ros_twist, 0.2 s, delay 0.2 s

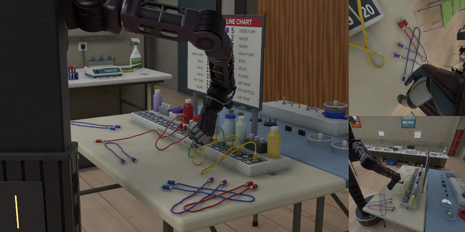R 205 -440 118, 29 66 -69, -85 -15 -50, 14, tips 13 21 104, 13 58 105, 6 37 62, -8 34 55, -18 33 50. Base. Camera -1219 -377 526, 97 0 -22, 0 -100 0

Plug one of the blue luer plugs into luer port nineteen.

twist: {linear: {x: -0.150, y: 0.067, z: -0.051}, angular: {x: 0.20, y: 0.75, z: -0.70}}
gripper: {position: 0.013}
thumb: {thumb_x: 0.000, thumb_y: 0.000, thumb_z: 0.000}
index: {index_x: 0.000, index_y: 0.000, index_z: 0.000}
middle: {middle_x: 0.000, middle_y: 0.000, middle_z: 0.000}
ring: {ring_x: 0.000, ring_y: 0.000, ring_z: 0.000}
little: {little_x: 0.000, little_y: 0.000, little_z: 0.000}
cmd_vel: {linear: {x: 0.000, y: 0.000}, angular: {z: 0.00}}
